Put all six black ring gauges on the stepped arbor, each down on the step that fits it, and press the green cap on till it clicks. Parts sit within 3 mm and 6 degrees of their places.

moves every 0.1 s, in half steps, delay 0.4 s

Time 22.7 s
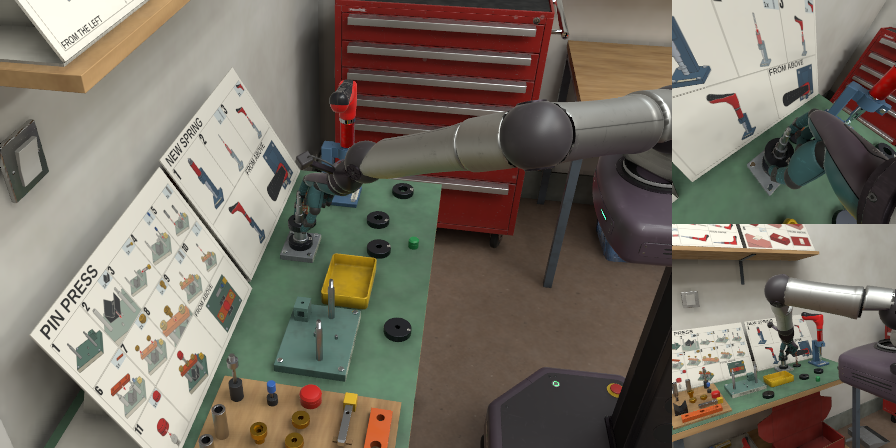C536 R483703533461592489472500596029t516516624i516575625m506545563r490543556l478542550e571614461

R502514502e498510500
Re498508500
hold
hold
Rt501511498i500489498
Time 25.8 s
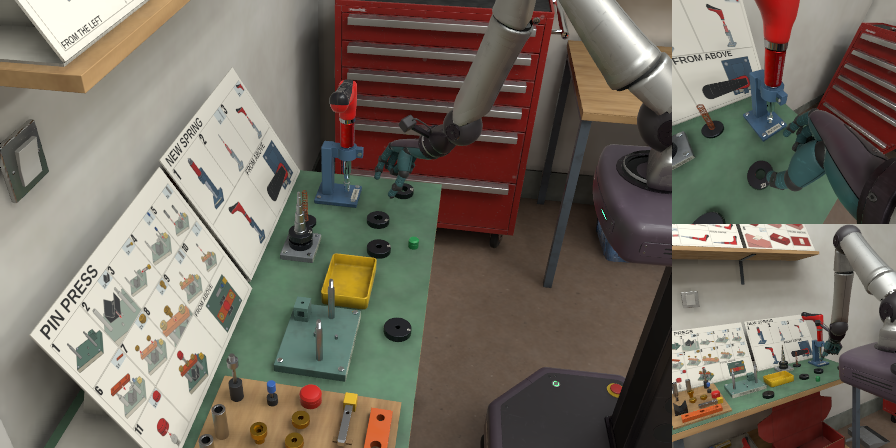C536 R529700567457589485465499594041t515508624i515585626m506544574r490541566l479539559e586572535

R512530522
R505516507
hold
hold
hold
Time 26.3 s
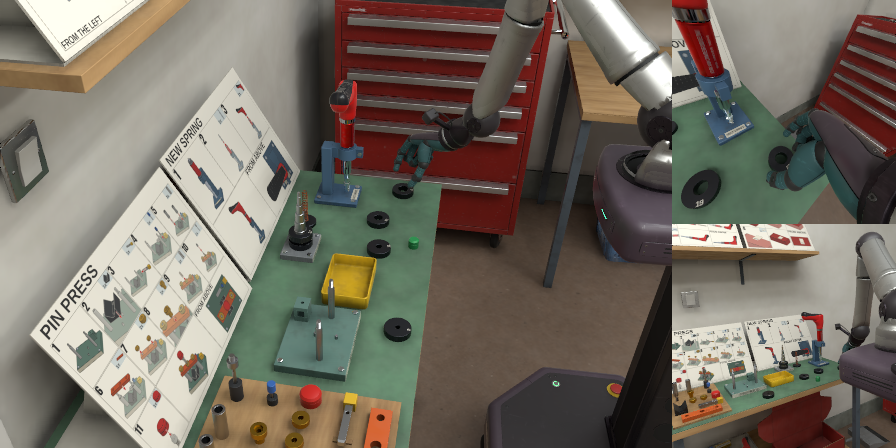C536 R541709585456588483463500593041t515508624i515585626m506544574r490541566l479539559e594580557

hold
hold
R499500496
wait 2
R502498500
hold
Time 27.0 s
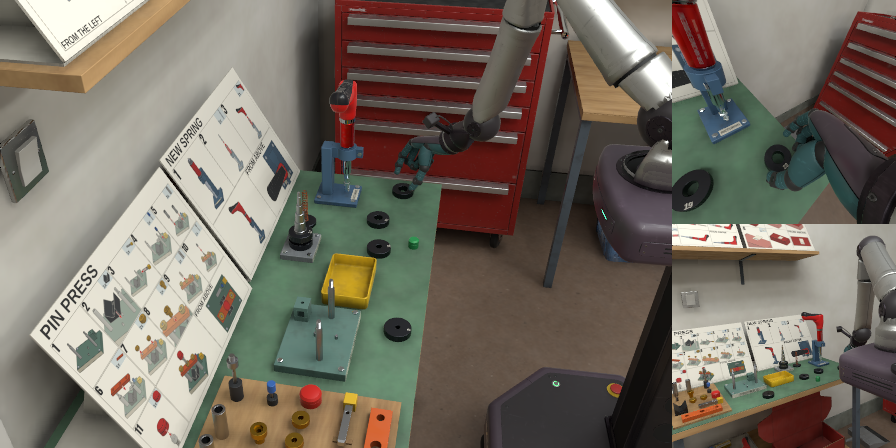C536 R541710586456588483463500593041t515508624i515585626m506544574r490541566l479539559e594581557

hold
R502510500t500502500i500498500
R502520502500502500500t500507500i500493500m500500499r500500499l500500499
R504528501t500502500i500498500m500500501r500499500l500499500
R502526500t500508500i500493500m500500499r500500499l500500499
R502522500t500499500i500502500m500500501r500500501l500500501
R502518500
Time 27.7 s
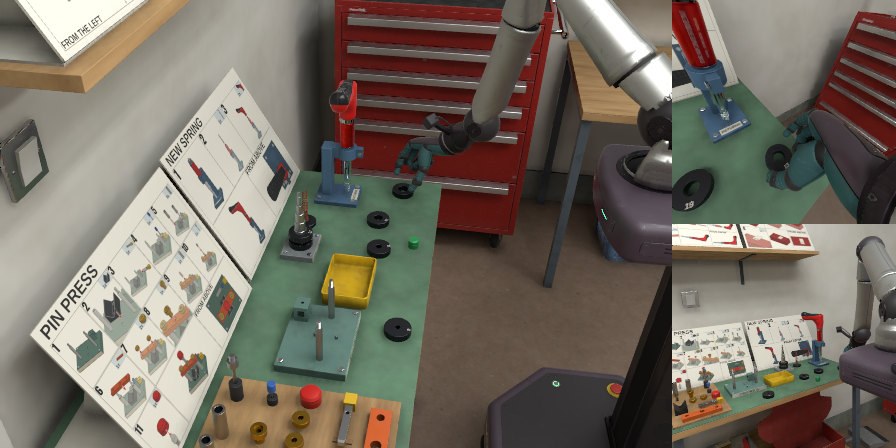C536 R541711585456588483463500593040t515509624i515584626m506544574r490541566l479539559e593581557

R502512500
hold
hold
Rt500505500i500494500
Ri500489500
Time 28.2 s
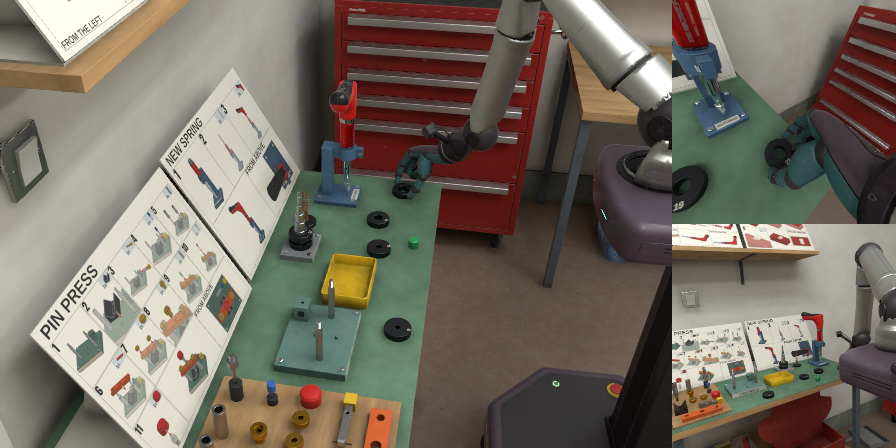C536 R541716586456588483464500593035t515513625i515582626m506544574r490540566l479539559e591586559

Ri500495500
Rt500499500i500500499
Rt500505499i501495499m500500499r500500499
Rt500511498i501489498m500500497r500500497l500500497
R502494498t501515498i502484498l501500497
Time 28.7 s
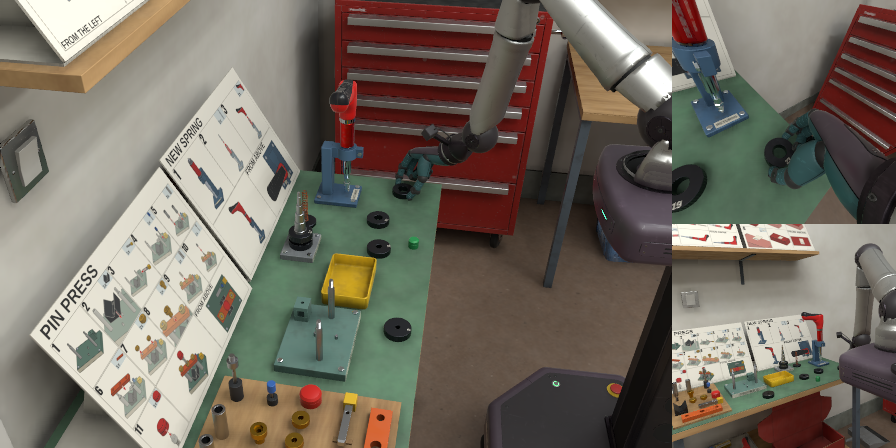C536 R541717586456588483464500593030t515515625i515577626m506544574r490540566l479539560e590587559

R499480492m500500497r500500497
R495460483t501515498m500500497r500500497l501501498
R483438460m500500497r500500497l501500498
R473422440m500500497r500500497l500500498
R459418422i501485497m500500497r500500497l500500498
R450420416
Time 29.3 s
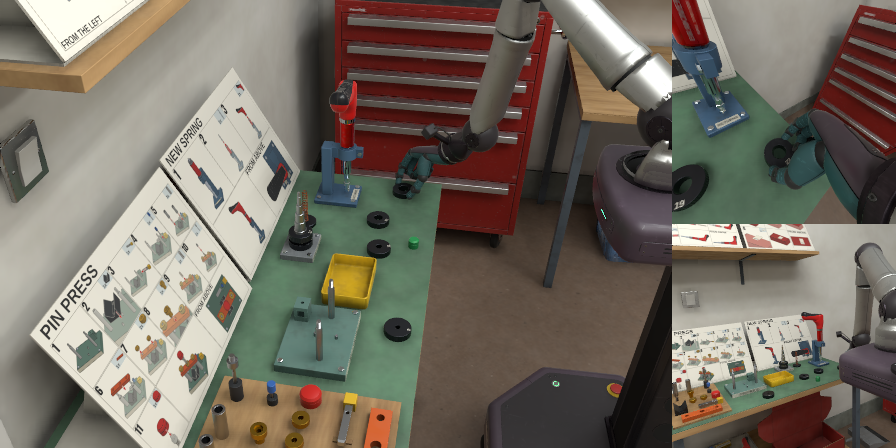C536 R541715585456588483464500593029t515516624i516575625m506544571r490540563l479539557e590586559

R442426413t502515498m500500497r500501497l500501498
R435428412
R431432413m500500497l500501498
R428434415m500501498r499501499
R422438419
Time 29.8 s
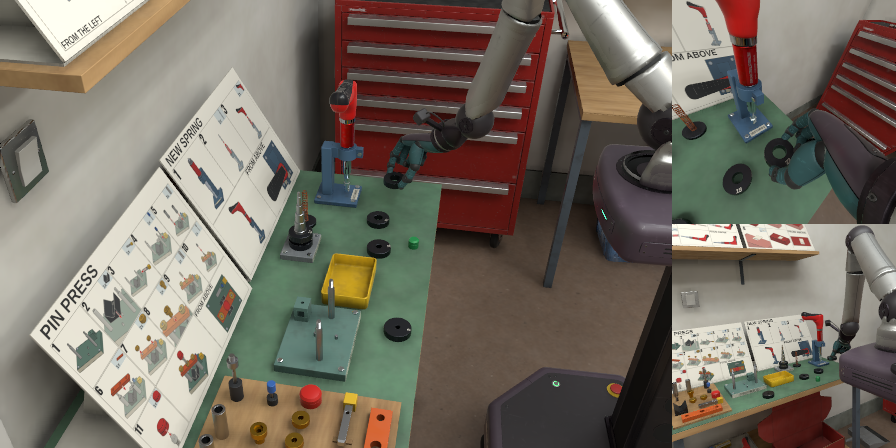C536 R532698569456588483464500593028t515516624i515575625m506544566r490540558l479540553e590570539

R417440424
R412446427r500501499l500501499
R408448429500500500500
R402454432
R397458435e468578325
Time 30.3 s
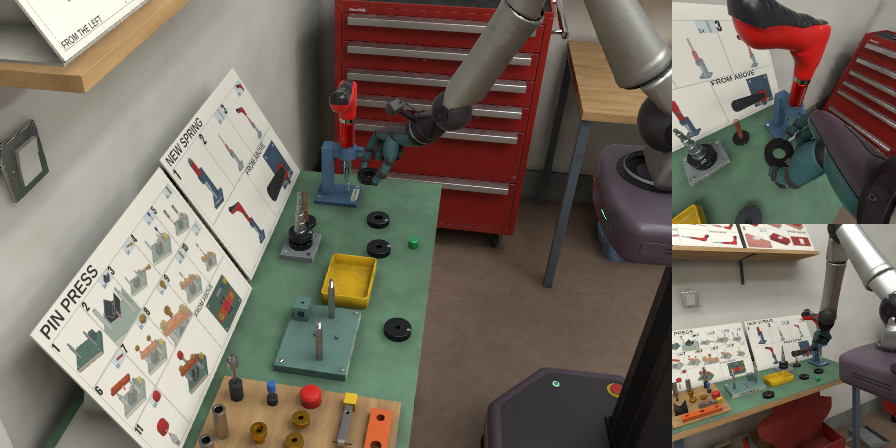C536 R517686553456588483464500593029t515516624i515575625m506545563r490542557l478541551e589564519

R396470442e465594350
R406484452e466596388
R430506470e468580437
R456522483e472558470
R481520495e482532491
